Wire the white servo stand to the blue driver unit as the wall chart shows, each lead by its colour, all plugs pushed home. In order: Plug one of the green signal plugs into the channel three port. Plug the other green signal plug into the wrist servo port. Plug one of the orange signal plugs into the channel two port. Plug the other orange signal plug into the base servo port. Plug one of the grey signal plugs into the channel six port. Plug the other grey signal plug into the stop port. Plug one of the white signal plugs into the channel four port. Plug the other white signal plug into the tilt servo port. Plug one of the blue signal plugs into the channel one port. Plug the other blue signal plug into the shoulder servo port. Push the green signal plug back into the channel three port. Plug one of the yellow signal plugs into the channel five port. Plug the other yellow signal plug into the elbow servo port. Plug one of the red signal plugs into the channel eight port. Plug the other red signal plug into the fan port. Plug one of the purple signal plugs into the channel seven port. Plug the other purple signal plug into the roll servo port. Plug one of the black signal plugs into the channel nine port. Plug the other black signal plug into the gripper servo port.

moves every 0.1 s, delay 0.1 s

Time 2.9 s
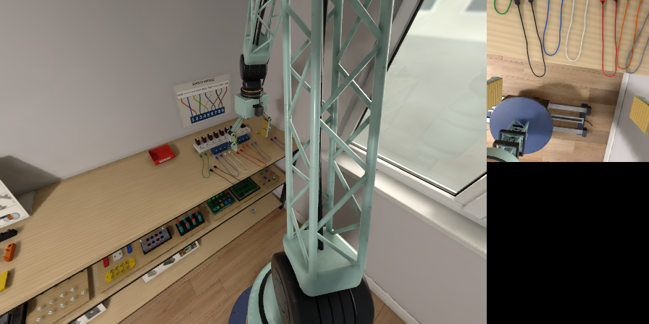C543 R508631421500600500580500559176e521460341

hold
B500504500
B500516500
B500531500
B500544501
B500552501
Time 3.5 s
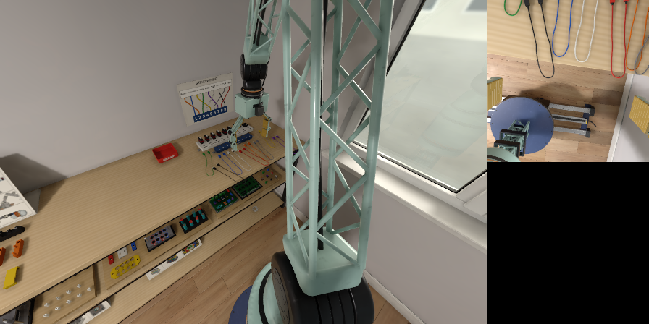C543 R508631420499600500580501559176e521461341

B500554500
B500550500
B500542500
B501530501
B501515500
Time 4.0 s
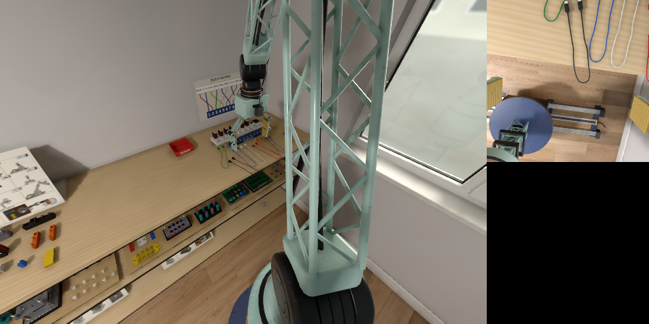C543 R508631421500600500581500559176e521460341

hold
hold
hold
hold
hold
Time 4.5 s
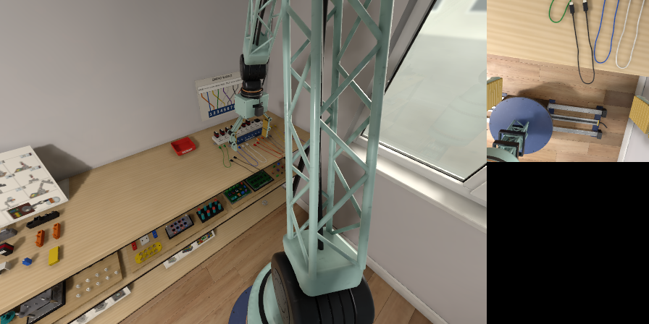C543 R508631420500600500580500559176e521460341

hold
R498501502497504502460
R496503506494510505460
R493509514488520510460
R489513519482528515460
R486516526479534519460
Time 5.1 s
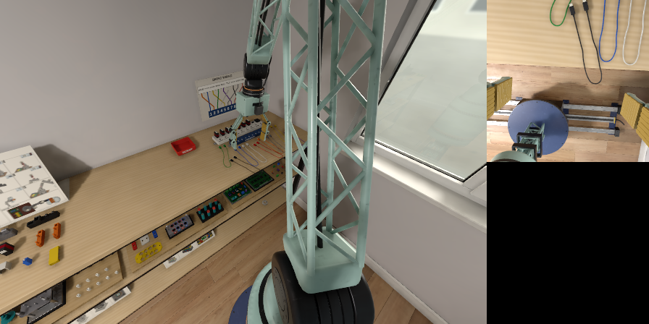C543 R506632423492599492588510545149e523464349

R484517528478537520460
R483517529477539521460
R482518530477540522460
R483517530478541522460
R484516530479542522460
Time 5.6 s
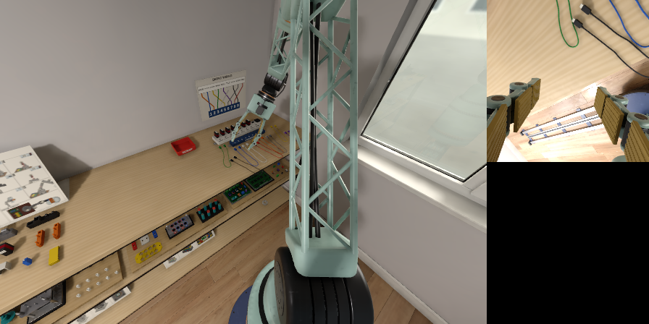C543 R497641437449582473585543471077e537486378

R484517530480542521460
R485516529481541520472
R486515527484540519500
R487514525486538517500
R489513524488536514500
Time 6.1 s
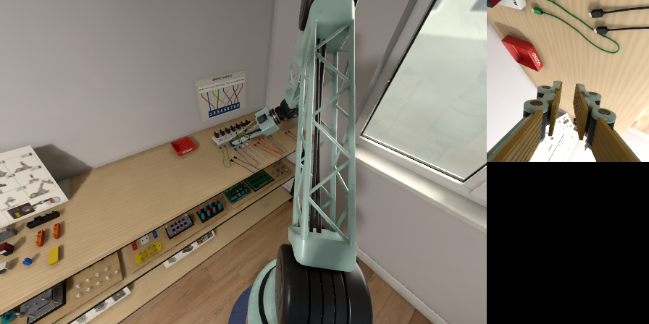C543 R489649451416555495532541414020e551504393

R489513523489534512500
R490513521491532511500
R490513520492531510500
R490513521492530508500
R489513520493529507500
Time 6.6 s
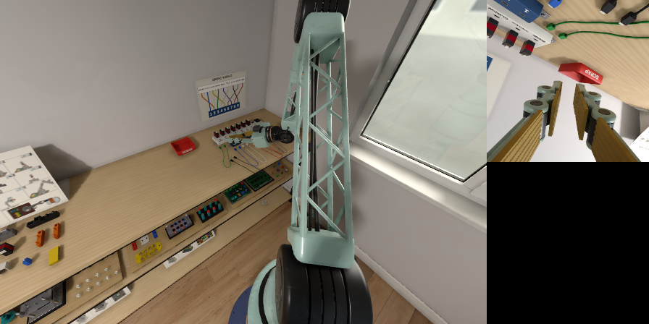C543 R482656465417536542463518409020e549511399

R489515520494529507500
R490518520495528505500
R490520520496527504500
R491524517497522503500
R492528514499516501500
